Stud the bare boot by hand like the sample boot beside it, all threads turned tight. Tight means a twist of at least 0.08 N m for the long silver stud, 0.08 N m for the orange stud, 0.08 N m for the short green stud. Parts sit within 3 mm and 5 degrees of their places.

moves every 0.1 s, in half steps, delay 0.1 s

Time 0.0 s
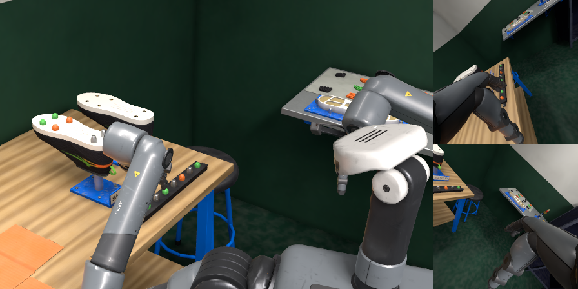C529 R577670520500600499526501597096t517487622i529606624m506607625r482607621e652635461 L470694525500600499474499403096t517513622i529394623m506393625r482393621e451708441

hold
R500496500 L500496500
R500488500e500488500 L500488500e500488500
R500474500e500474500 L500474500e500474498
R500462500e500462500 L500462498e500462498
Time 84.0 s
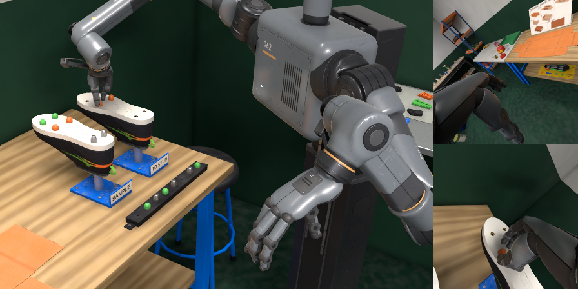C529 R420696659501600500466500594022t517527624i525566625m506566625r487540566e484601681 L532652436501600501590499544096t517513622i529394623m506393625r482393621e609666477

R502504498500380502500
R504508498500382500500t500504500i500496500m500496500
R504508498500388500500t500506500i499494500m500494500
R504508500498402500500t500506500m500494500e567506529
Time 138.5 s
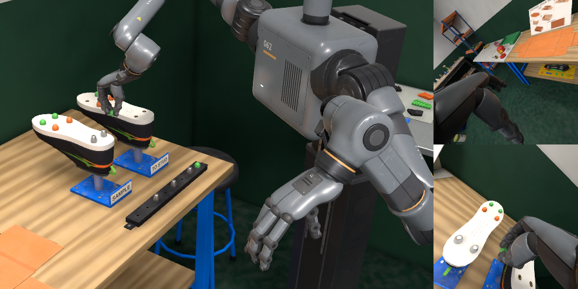C529 R430688634501600500412501548008t517533624i524557624m506558625r486542556e496599688 L533652436500600501590499544096t517513622i529394623m506393625r482393621e609666477

R431500608500470502500
R433502606500472502500e547506521
R435504604500474500500
R445504584498480500500
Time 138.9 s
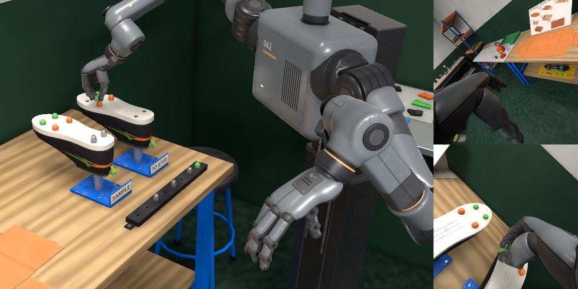C529 R415689657501600500404501529008t517533624i524557624m506558625r486542556e506600693 L533652436500600501590499544096t517513622i529394623m506393625r482393621e609666477

R459506565500488502500
R477504533500494502500
R493500509
hold
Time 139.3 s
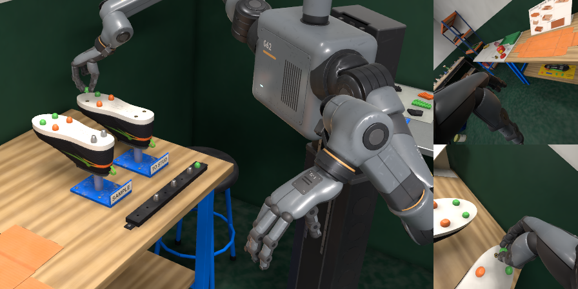C529 R410689666500600500403500523008t517533624i524557624m506558625r486542556e505600693 L532652437501600501590499544096t517513622i529394623m506393625r482393621e609666477

hold
hold
hold
R502514498
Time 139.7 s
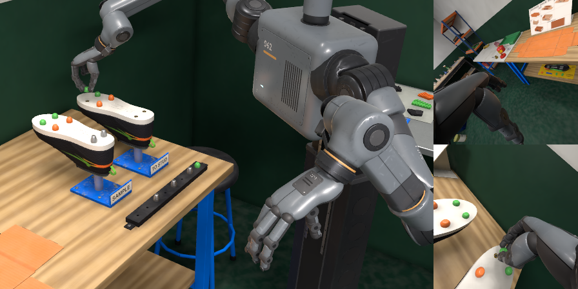C529 R410689666500600500403500523008t517533624i524557624m506558625r486542556e505600693 L533652436501600501590499544096t517513622i529394623m506393625r482393621e609666477

R504526496
R502528496
R500522498
R498516502
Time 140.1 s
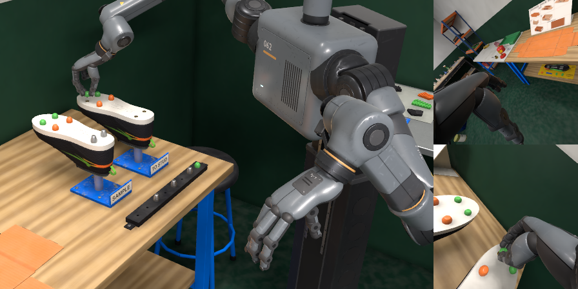C529 R410694665500600500403500523008t517533624i524557624m506558625r486542556e503600692 L532652436501600501590499544096t517513622i529394623m506393625r482393621e609666477

R498512504
R498508504
R498508502
R498508500
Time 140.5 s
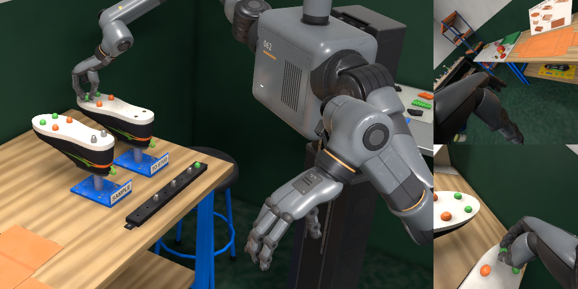C529 R410696666500600500403500523009t517532624i524557624m506558625r486542556e501601691 L533652436501600501590499544096t517513622i529394623m506393625r482393621e609666477

R500508500i500497499m500494497
hold
hold
R498504500500538498500t500511497i500496499m500493497
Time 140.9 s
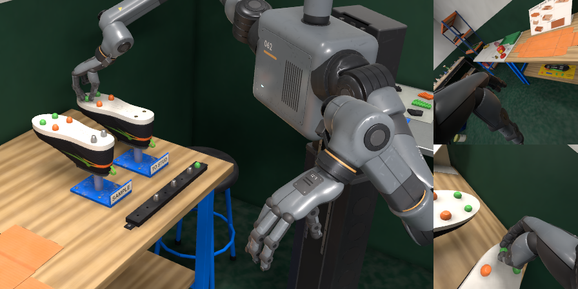C529 R410697666500600500403500523008t517533624i524557624m506558625r486542556e501601691 L533652436500600501590499544096t517513622i529394623m506393625r482393621e609666477

R498504500500576498500t501513496i500495499m500492497
R496504502500600500500i500495498
R496504502500614500500
R498504504500622500500m500492496e415508443
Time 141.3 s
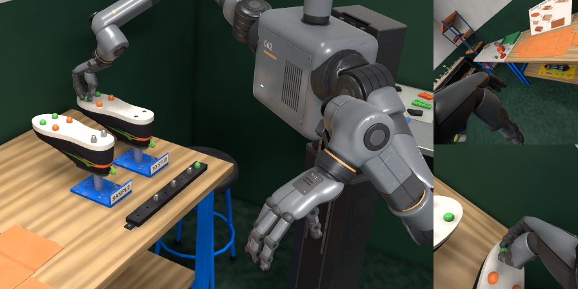C529 R409697666500600499431501572008t517533624i524557624m506558625r486542556e490602685 L533652436500600501590499544096t517513622i529394623m506393625r482393621e609666477

R498504504502622500500
R500504504502620498500
R500504504500620498500
R502504504500622498500
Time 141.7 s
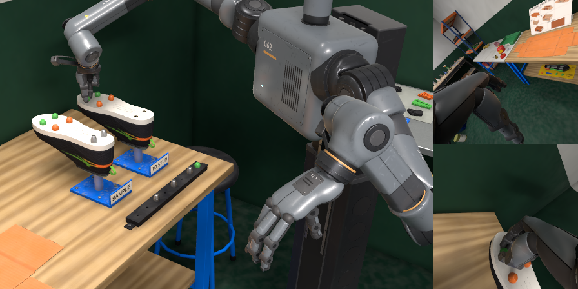C529 R409697667500600499512501599008t517533624i524557624m506558624r486542556e474606673 L533652436500600501590499544096t517513622i529394623m506393625r482393621e609666477

R502504502500622500500
R504504502500622500500
R504504502500620498500
R504504500500620498500
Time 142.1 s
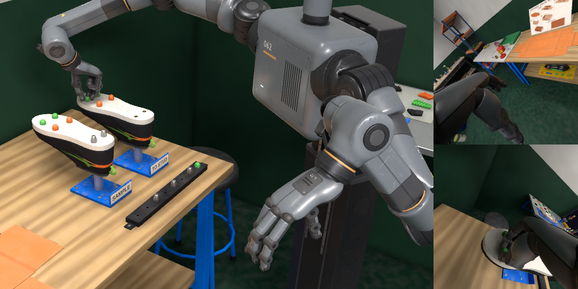C529 R410697667499600500586501552008t517533624i524557624m506558624r486542556e467617664 L533652436500600501590499544096t517513622i529394623m506393625r482393621e609666477

R504506500500620500500
R506506497498622500500
R506506497498620500500e520524532
R504506498498620498500
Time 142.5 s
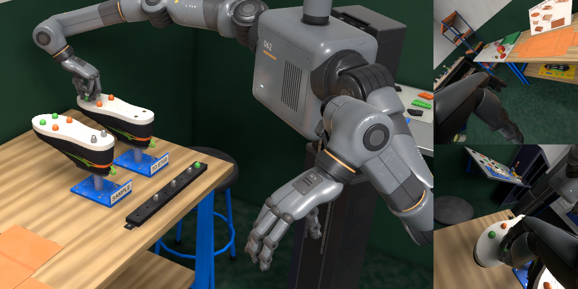C529 R410697667499600501594501466008t517532624i524556624m506558624r486542556e468625666 L533652436500600501590499544096t517513622i529394623m506393625r482393621e609666477

R502506498498622498500
R502506498498620500500
R502504498498620500500t501512496i500497499m500494497
R500502498498616500500t500505499i500499500m500497499
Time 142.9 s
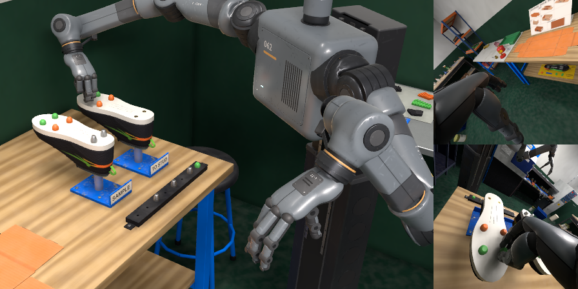C529 R410697667500600501533501406008t517532624i524556624m506558624r486542556e481619682 L533652436500600501590499544096t517513622i529394623m506393625r482393621e609666477

R500500496498602500500t500499500i500501500m500500499
R500500498498538500500t500498500m500501500
R500498500498456500500t500498500i500502500m500501500e472520481
R498498502500404500500t501498500i500502500m500501500
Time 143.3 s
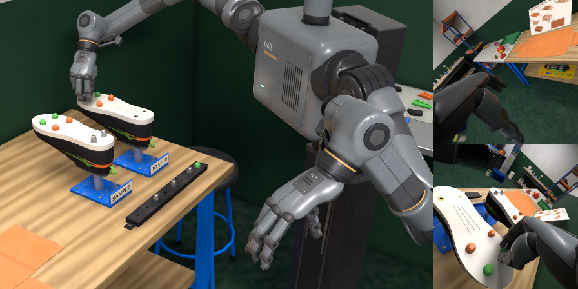C529 R411697666500600501488501401012t516531624i524558624m506560624r486542556e486614685 L533652436500600501590499544096t517513622i529394623m506393625r482393621e609666477

R498494502500384500500t500496500i501505500m500504500r500500501
R500494502500380500500t500496500i501506500m500505500r500499505
R500494502502380500500t500498500
R500494500502380500500i500503501r500499505
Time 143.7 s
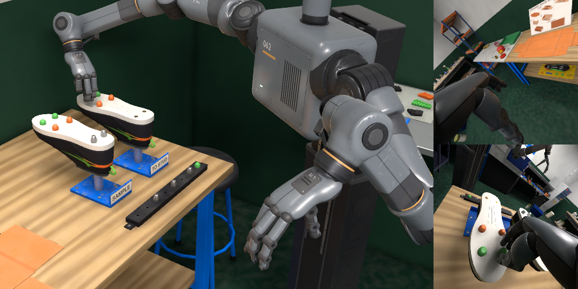C529 R410696667499600500566500425020t517527624i525563624m506564624r487542559e471625671 L532652437501600501590499544096t517513622i529394623m506393625r482393621e609666477

R498496500502380498500t500501500i500502501m500501500r500499505
R498498500504378498500r500499505e476466462
R496498500504378500500
R498498502502380500500r500500502
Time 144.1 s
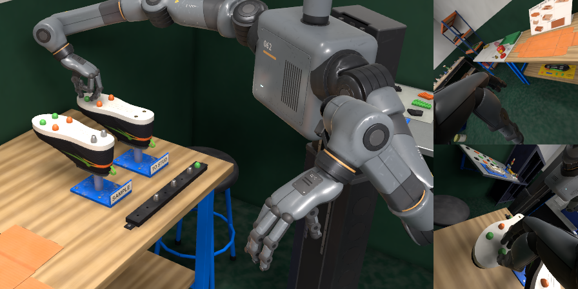C529 R410696667500600500599500515022t517527624i525566625m506566625r487540566e466619663 L532652436501600501590499544096t517513622i529394623m506393625r482393621e609666477

R498498502502378500500
R498498500500378500500
R498498498500380500500
R498500498502380502500
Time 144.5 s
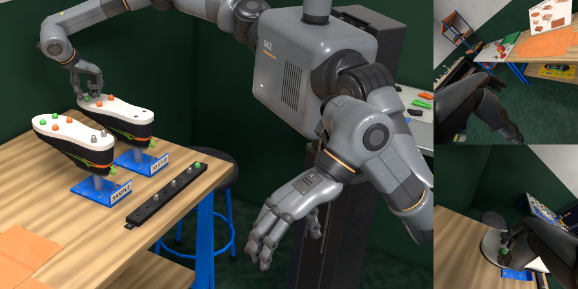C529 R410696667500600499559500581022t517527624i525566625m506566625r487540567e471608670 L533652436501600501590499544096t517513622i529394623m506393625r482393621e609666477

R500500498502380502500
R502500498500382500500
R502500498500382500500
R502504498500382500500
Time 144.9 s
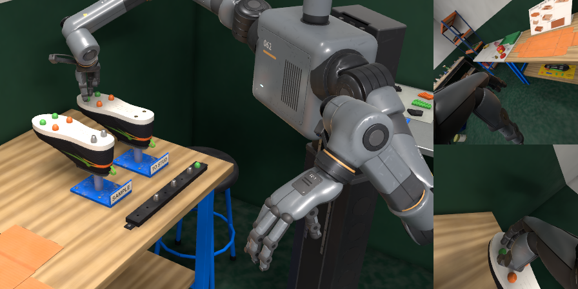C529 R409696666500600500463500593022t517527624i525566625m506566625r487540567e485602682 L532652436501600501590499544096t517513622i529394623m506393625r482393621e609666477

R502508498500382500500t500502500i500497500m500498500
R502508498500388500500t500505500i499494500m500495500
R502508498500400500500t500505500i499494500
R500504500500432502500t500505500i499493500m500495500
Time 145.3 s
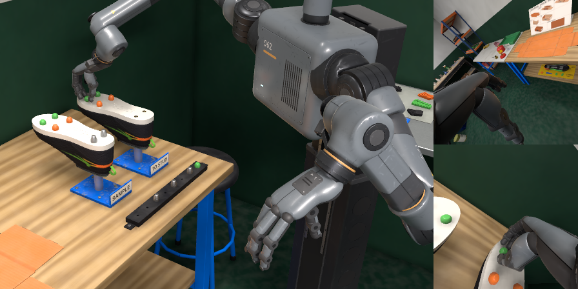C529 R410697666501600500410501543015t517530624i525562625m506563625r487540567e499600690 L533652436501600501590499544096t517513622i529394623m506393625r482393621e609666477

R498502504498472502500t500505500i499493500m500499500
Rt500499500i499493500m500501500
R500502502t500504499i500497499m500498499
Rt501509497i500496497m500495498r500500498
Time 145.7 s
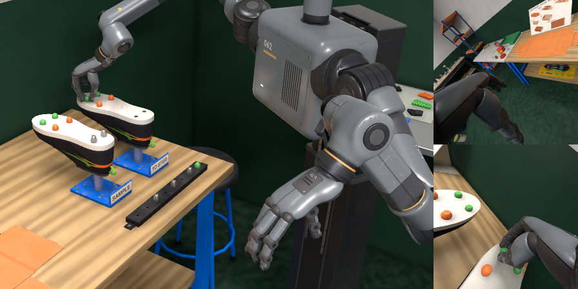C529 R410697666500600500403500523011t517531624i524556626m506562625r487540567e501600691 L533652436500600501590499544096t517513622i529394623m506393625r482393621e609666477

R500502502500528498500t501510497i500497498r500500497
R500502502500564498500t501511497i500496498
R496500502500592500500i500495498r500500497
R496500504500610500500i500494498m500495498r500500497
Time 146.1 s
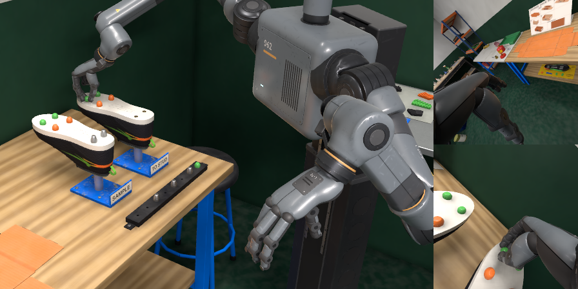C529 R410698666501600499414501551009t517533623i524557625m506561624r487540564e495601688 L533652436500600501590499544096t517513622i529394623m506393625r482393621e609666477

R498500504500618500500t501511497m500494498
R498500504500620500500t501513496i499494498r500500497
R500500504502620500500m500494498e425522440
R502500504502620498500r500501497
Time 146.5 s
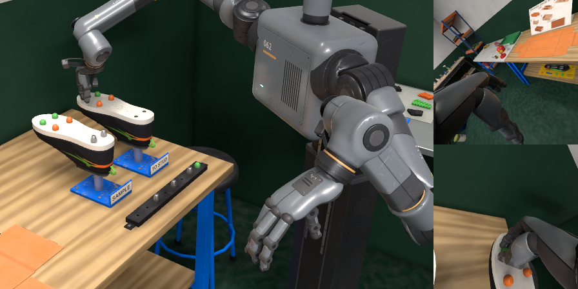C529 R409698666499600499496501600008t517533624i524556625m506560624r487541560e479606677 L532652436501600501590499544096t517513622i529394623m506393625r482393621e609666477

R504502504500618498500
R504502504500618500500r500501498
R506500501500620500500
R506502501500620500500
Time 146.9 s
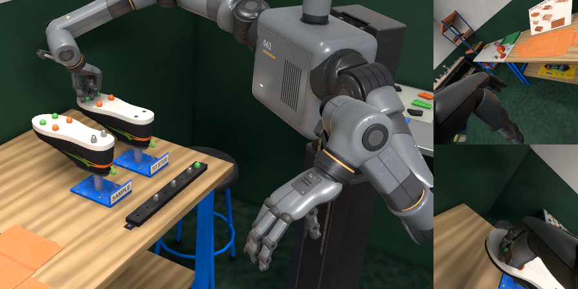C529 R409698667500600500575500566008t517533623i524556625m506560624r487542557e468615667 L532652436501600501590499544096t517513622i529394623m506393625r482393621e609666478

R506502499498620500500r500501499
R506502499498618500500
R506502497498620500500
R506502497500618500500
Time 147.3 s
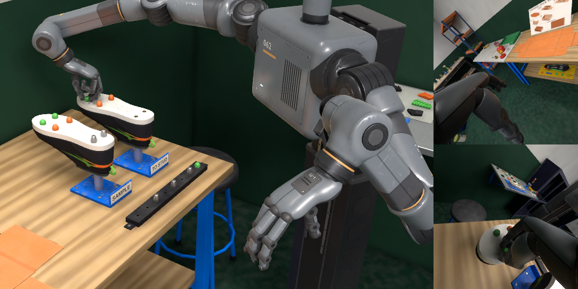C529 R410698667500600500600500494008t517533624i524556625m506560624r486543556e466626663 L532652437501600501590499544096t517513622i529394623m506393625r482393621e609666478

R504504498500618500500
R502504496498620502500e548484573 L502500498
R501504494498620502500
R500504496498620500500 L500500500
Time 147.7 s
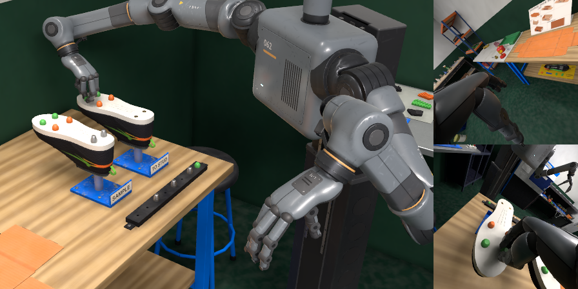C529 R411697667500600501558501418008t517533624i524556625m506560624r486543556e476624677 L533652436500600501590499544096t517513622i529394623m506393625r482393621e609666477

R498502496498616500500t500507498i500497499m500497499
R497500494498610502500t501500500i500501500m500499500
R498498498500560502500t500499500m500501500
R498494500500476502500t500499500i500502500m500502500
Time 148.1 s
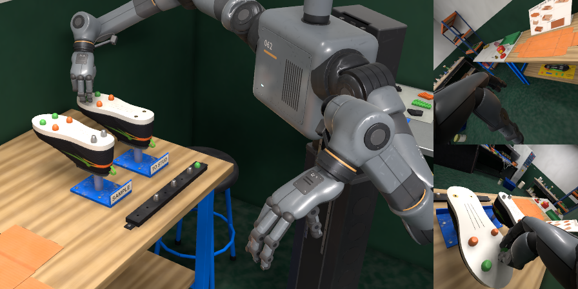C529 R411697666501600500481501402010t517531624i524556625m506560625r486543556e489613688 L533652437500600501590499544096t517513622i529394623m506393625r482393621e609666477

R496494502500414502500t500498500i500502500m500502500
R496496502500388500500t500497500i500503500m500503500
R500496502500380500500t500495500i501508500m500504500r500499504
R502494502502378500500t500497500i501508500r500499505
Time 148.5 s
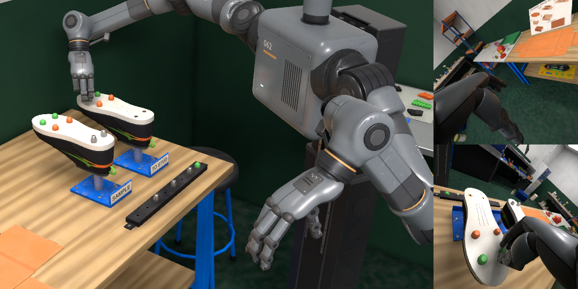C529 R410696666499600500552500414018t517528624i525561625m506564625r487542557e476625677 L532652437501600501590499544096t517513622i529394623m506393625r482393621e609666478

R500494502502378500500t500499500i501506500r500499505
R500494502504376500500t500501500i500502500r500499505
R498496502504378500500r500499505 L500500500
R496496502502378500500r500499504e488454483 Le500500500
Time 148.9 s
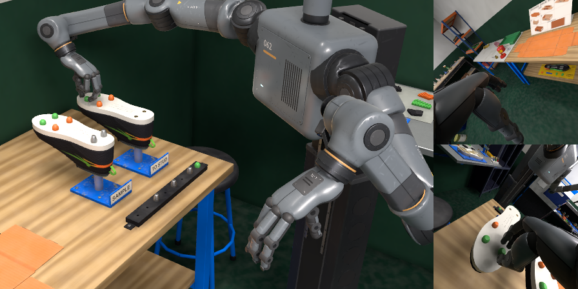C529 R410696666499600500597501475023t517527624i525566625m506566625r487541563e467625664 L533652436501600501590499544096t517513622i529394623m506393625r482393621e609666478

R496498502502378500500
R498498504504378500500r500500501
R500498502504378500500
R498496500502380500500
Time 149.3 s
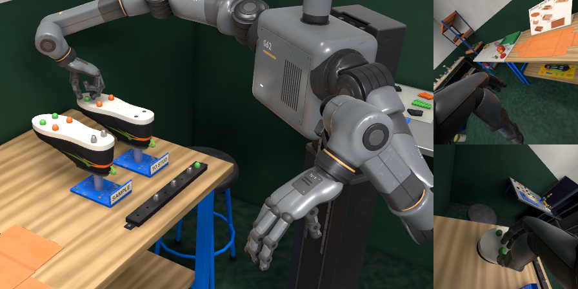C529 R410696667499600500580501560022t517527624i525566625m506566625r487540566e469614668 L532652436501600501590499544096t517513622i529394623m506393625r482393621e609666477

R498498498500380500500
R500498498500380500500
R500500498502380500500
R500500496502380500500
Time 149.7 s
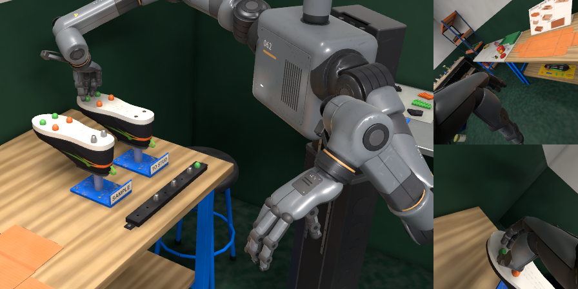C529 R409696667500600499502501600022t517527624i525566625m506566625r487540566e480606679 L532652436501600501590499544096t517513622i529394623m506393625r482393621e609666477

R502504496500380500500
R504506496500380500500
R504508498500386500500t500506500i500495500m500495500
R504508500498396500500
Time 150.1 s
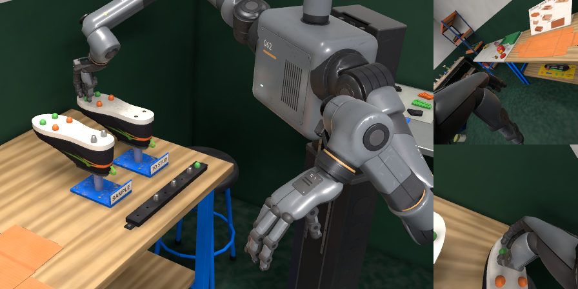C529 R410697666501600500423500564022t517527624i525566625m506566625r487540566e495601689 L533652436501600501590499544096t517513622i529394623m506393625r482393621e609666477

R502506502498422500500t500506500i500495500m500495500
R498502502498462502500t500505500i500495500m500499500
Rt500500499i500495500
Ri500495500
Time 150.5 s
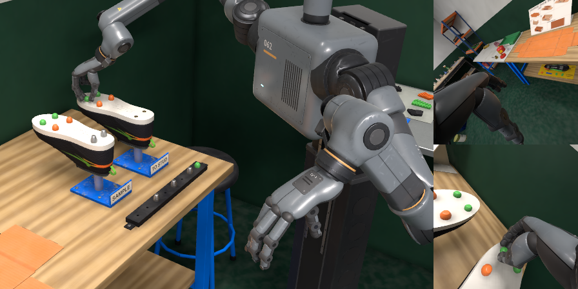C529 R410697666500600500403500523012t517532624i525560625m506561625r487540566e500600691 L533652437500600501590499544096t517513622i529394623m506393625r482393621e609666477

Rt500503499i500498499m500499499
Rt501509499i500498499m500497499
Rt501514497i500497498m500495498r500500497
R500502502
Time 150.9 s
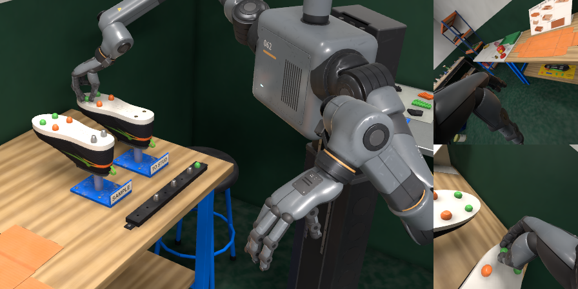C529 R410697666500600500403500523010t517532624i524558624m506561624r487540566e500600691 L533652436501600501590499544096t517513622i529394623m506393625r482393621e609666477

Rt501513496i500495499m500494498r500500497
Rt501514496i500494499r500500497
R498502504i500494498m500493497r500500497
Rr500500497
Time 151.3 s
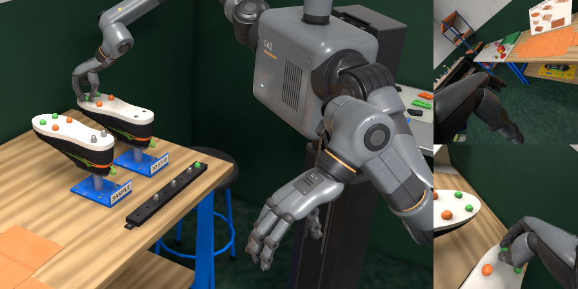C529 R410697666500600500403500523008t517534624i524557625m506561625r487540562e500600691 L533652436500600501590499544096t517513622i529394623m506393625r482393621e609666478

R498504504500504500500t501514495r500500497
R498504504500534498500
R498504504500570498500r500501498
R496504504502598500500
